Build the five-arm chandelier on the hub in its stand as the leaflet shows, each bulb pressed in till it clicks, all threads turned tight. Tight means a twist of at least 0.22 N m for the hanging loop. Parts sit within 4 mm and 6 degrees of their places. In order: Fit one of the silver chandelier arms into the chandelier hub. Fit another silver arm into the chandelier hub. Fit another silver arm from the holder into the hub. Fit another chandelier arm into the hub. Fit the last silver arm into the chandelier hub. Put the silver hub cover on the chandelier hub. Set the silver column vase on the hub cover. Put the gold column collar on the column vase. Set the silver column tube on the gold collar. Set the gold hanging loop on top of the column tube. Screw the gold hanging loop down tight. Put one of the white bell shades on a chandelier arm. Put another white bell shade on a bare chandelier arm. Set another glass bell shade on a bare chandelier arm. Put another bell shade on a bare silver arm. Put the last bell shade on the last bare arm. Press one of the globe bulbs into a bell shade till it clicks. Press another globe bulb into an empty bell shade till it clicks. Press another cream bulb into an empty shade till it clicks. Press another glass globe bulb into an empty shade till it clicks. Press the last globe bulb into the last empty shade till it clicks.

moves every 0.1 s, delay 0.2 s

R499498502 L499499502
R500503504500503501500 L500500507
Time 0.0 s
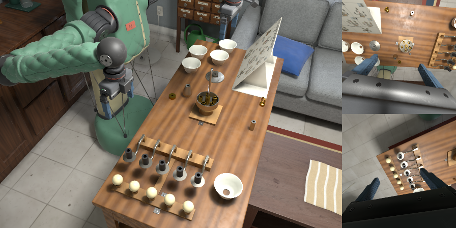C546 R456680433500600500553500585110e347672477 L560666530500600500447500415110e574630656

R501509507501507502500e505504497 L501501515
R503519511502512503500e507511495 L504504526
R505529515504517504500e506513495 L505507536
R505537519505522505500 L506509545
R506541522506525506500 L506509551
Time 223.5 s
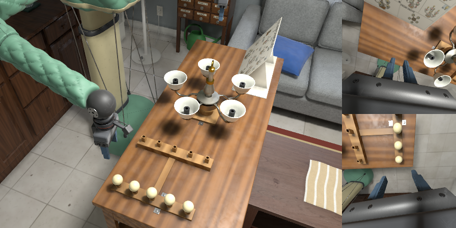C546 R447711411500600500479500402066e343618476 L569693617499600497478497402022e595613742

L511493525
L506497517
L503497509
L501498504
hold
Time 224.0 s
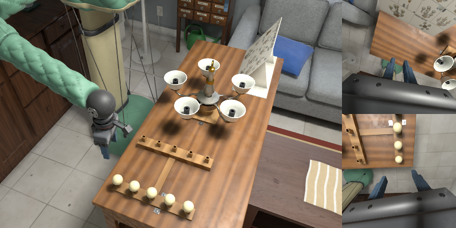C546 R447711411500600500479500402066e344617476 L575690630500600500479500402022e590612755

hold
R499499502 L499501502
R499503502e509505496 L499505502e502505493
R499510502e509512496 L500511502e503512493
R500516501e509517496 L500517501e503518493
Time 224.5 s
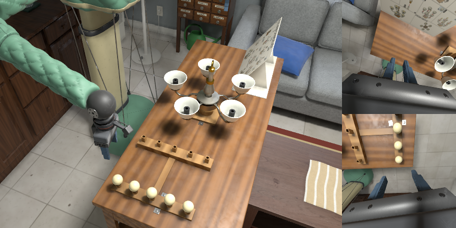C546 R447712411500600500479500402066e344618476 L575691631500600500479500402022e590613755

R500521501e510518496 L500521501e503521493
R500518501e509517496 L500519501e503519494
R500514502e508515496 L500515502e502516495
R499511502e507515496 L499512502e502514494
R499514502e508517496 L499515502e502518494
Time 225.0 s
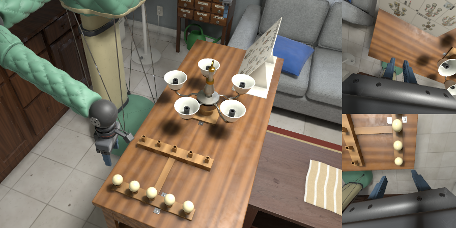C546 R447722411500600500479500402066e344626476 L575701630500600500479500402022e591622754

R499515501e508519496 L499517502e503520494
R500517501e509519496 L500519502e502520494
R500517502e508519496 L500517501e502519494
R500518502e508520496 L500519501e502522494
R499518501e508521497 L499519502e502522495
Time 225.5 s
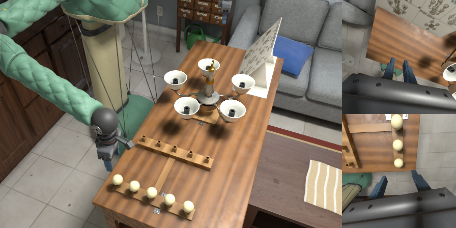C546 R447732411500600500479500402066e344636476 L575710631500600500479500402022e591631754

R499518501e508521497 L499519502e502522495
R499518502e508521497 L500518502e502521495
R500517502e508520496 L500519502e503521494
R500516502e508519496 L500518501e503520494
R500515501e508518496 L500517501e503519494
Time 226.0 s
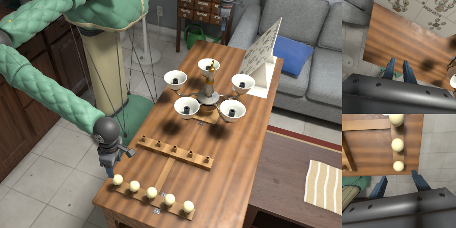C546 R447743411500600500479500402066e344647476 L575721631500600500479500402022e591642754

R500516501e508518497 L499517502e502519495
R499513501e507517497 L499514502e502517495
R499508502e506516497 L499509501e502514495
Re506510497 L500503501e502508495
R500499501
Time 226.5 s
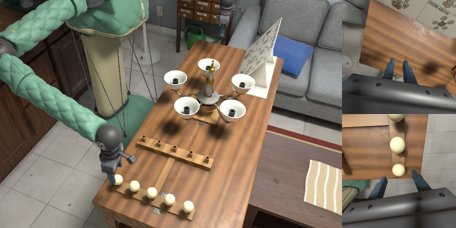C546 R447751411500600500479500402066e344656476 L575729631500600500479500402022e591651754

hold
hold
hold
hold
hold
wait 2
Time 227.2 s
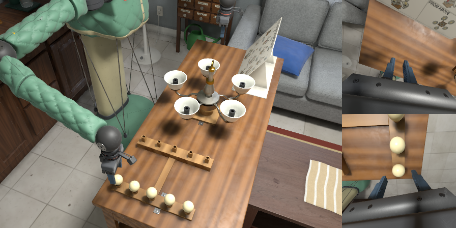C546 R447751411500600500479500402066e344657476 L575730631500600500479500402022e590651754

hold
R499506502
R499515502
R499522502
R500523502
R500520502
R500512502
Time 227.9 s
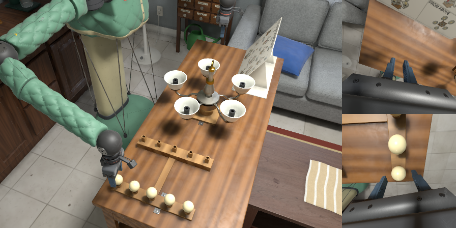C546 R447760411500600500479500402066e347658475 L575730631500600500479500402022e590651754

R499504501
R499500501
hold
R500498502500500500460
R500498501500500500460
R500498501500500500460
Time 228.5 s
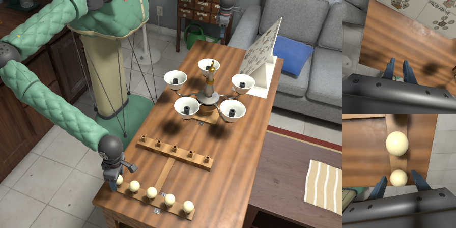C546 R447764412500600500479500402066e348659474 L575730631500600500479500402022e590651754

R500498501500500500460
R499498502500500500490
R499498502500500500490
R499498501500500500490
R500498501
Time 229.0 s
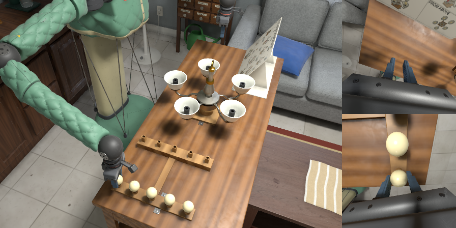C546 R447764412500600500479500402041e348659474 L575730631500600500479500402022e590651754

hold
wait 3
R500494501
R500489501
R499483501
R500480503
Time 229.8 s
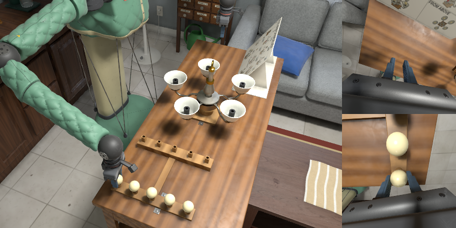C546 R447762411500600500479500402041e347658474 L575730631500600500479500402022e590651754

R504481512
R509482522
R514482532
R519480541
R521479546
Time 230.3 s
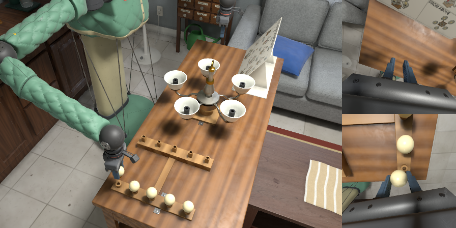C546 R451753420500600500479500402041e344658476 L575730631500600500479500402022e590651755

R522479549
R521480550
R522479550
R522480549
R522480549
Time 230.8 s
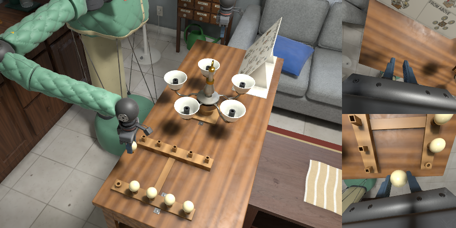C546 R463743444500600500479500402041e343657476 L575730631500600500479500402022e591651754

R522480550
R522480549
R522480550
R522480550500501499500
R522480549
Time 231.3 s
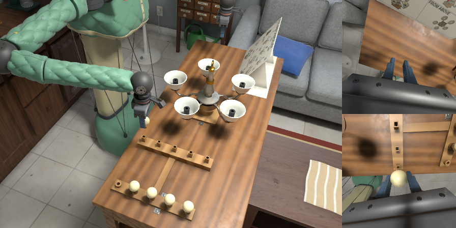C546 R475733470500600500479500402041e350656473 L575730631500600500479500402022e591651754

R522480549
R522479550
R521480549
R521479549
R521480548
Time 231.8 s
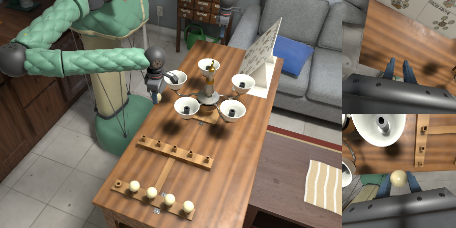C546 R487723496501600500479500402041e364656468 L575730631500600500479500402022e591651754

R522483550500500499500
R522488552e553462493 Le503501496
R522495551e556459494
R524498554e563466495
R521505548500501500500e559484498
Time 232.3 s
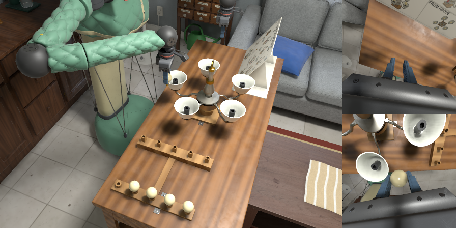C546 R499717520502600500479500402041e385649464 L575730631500600500479500402022e591652754

R515513534
R507515519
R502513508
R499508502500500499500
hold
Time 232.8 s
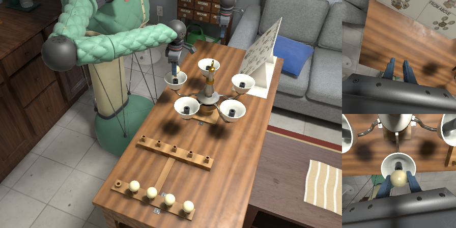C546 R506723536501600500478500403041e404646463 L576730631500600500479500402022e591651754

hold
hold
hold
hold
hold
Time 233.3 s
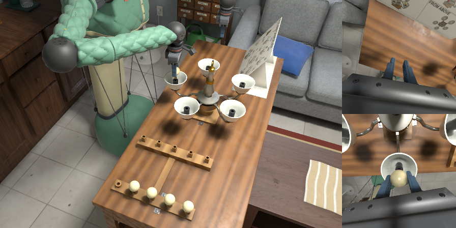C546 R506724536502600500478500402041e404647463 L576730631500600500479500402022e591651754

R499499499
hold
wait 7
R499500501
R499502501
R499504501
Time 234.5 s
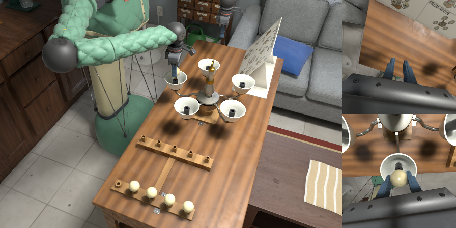C546 R506724535502600500478500403041e404647463 L575730631500600500479500402022e591651754

R499504501
R499504501
R499504501
R499505501
R499505501
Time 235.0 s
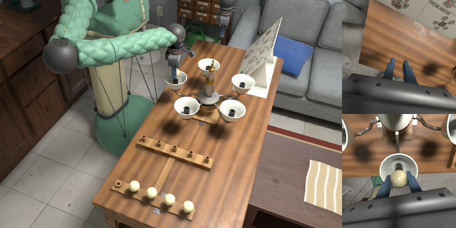C546 R506726536502600500478500402041e405648463 L575730631500600500479500402022e591651754

R499504500
R499503500
R499502501
R499500501
hold
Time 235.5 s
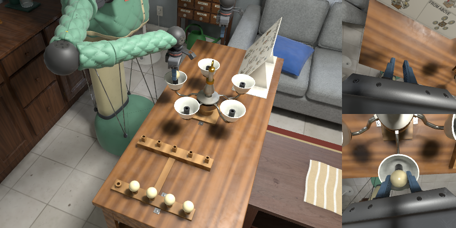C546 R506729536502600500478500403041e405650463 L575730631500600500479500402022e591651754

hold
R499503501
R499508501e507501500
R500510500
R500512500
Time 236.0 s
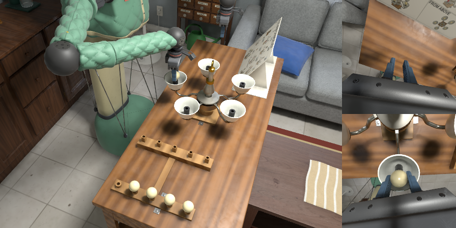C546 R506730536502600499478500402041e405649463 L575730631500600500479500402022e591651754

R500514500
R501515499
hold
R501513499
R501507499
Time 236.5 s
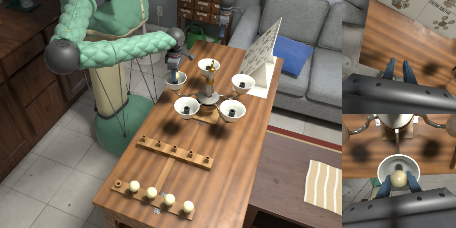C546 R506731536502600499478500403041e406650463 L575730631500600500479500402022e591651754

R501501499
R501496499
R500493500
R499494501
hold
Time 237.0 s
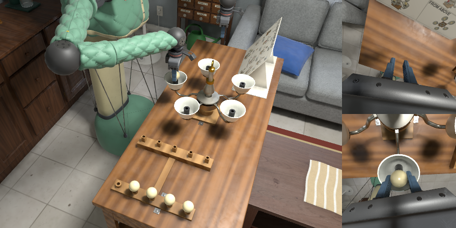C546 R507730536501600500478500402041e406649463 L576730631500600500479500402022e591651754

R498496501
hold
R499498501500500500500
hold
hold
hold
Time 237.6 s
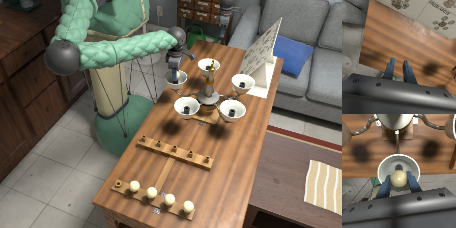C546 R507729536502600500478500402041e405649463 L575730631500600500479500402022e591651754

R498498501500500500513
hold
hold
hold
hold
R499496500
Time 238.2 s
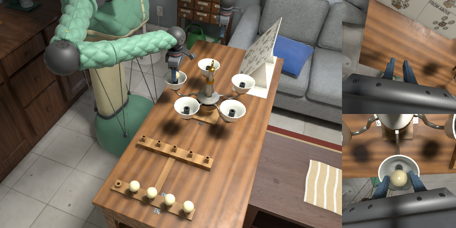C546 R506729536502600500478500402054e405649463 L575730631500600500479500402022e591651754

R499490500
R499484501
R498481501
R497477497
R495476490
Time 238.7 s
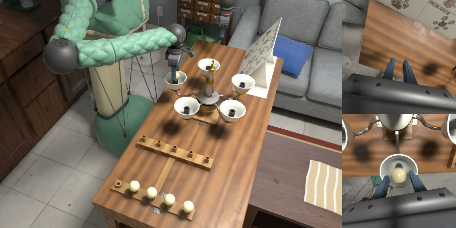C546 R506724536502600500478500402054e404647463 L575730631500600500479500402022e591651754

R492480477
R488485464e469498501
R484490453e460499502
R482496450
R482503447500499501500
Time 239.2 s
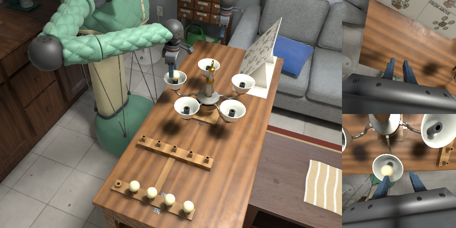C546 R501715521502600500478501402054e388645464 L575730631500600500479500402022e591651754

R483508448500499501512
R484512450
R484514449e476507505
R484515449e482504505
R484514449
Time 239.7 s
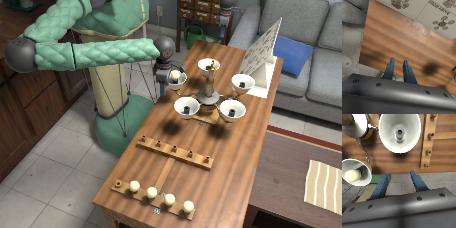C546 R492720493501600501479501402066e368650467 L575730631500600500479500402022e591651754

R484514449
R484514449499500500500
R484515450
R485514451
R485514450
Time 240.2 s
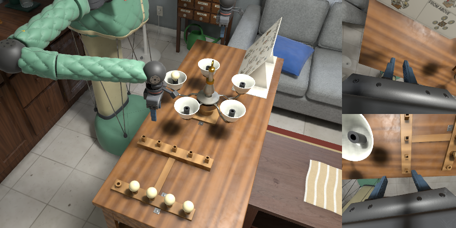C546 R483729465501600501479501402066e357653470 L575730631500600500479500402022e591651754

R485514450e502501499
R484514450e505500497
R484515451e507501497
R484516451e510503496
R485514451499500501500e513502496
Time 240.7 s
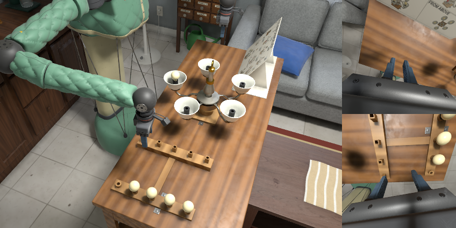C546 R474739435501600501479501402066e355654471 L575730631500600500479500402022e591651754

R485514452e515502495
R485515454e517502494
R487514460
R490512466
R492510476
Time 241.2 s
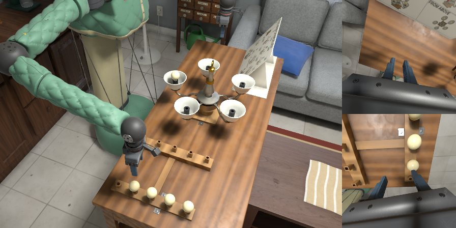C546 R467747412500600501479500402066e359655470 L575730631500600500479500402022e591651754

R495507485
R498503494
R499500499
hold
hold
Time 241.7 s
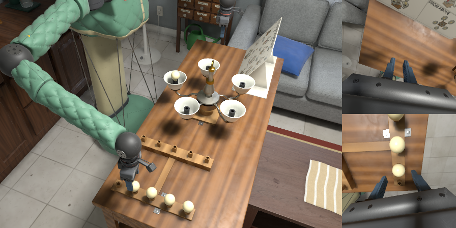C546 R464751404500600500479500402066e362656469 L575730631500600500479500402022e590651754

hold
hold
R500497502
hold
R500497502
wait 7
R500507502
R500516502
R500522501
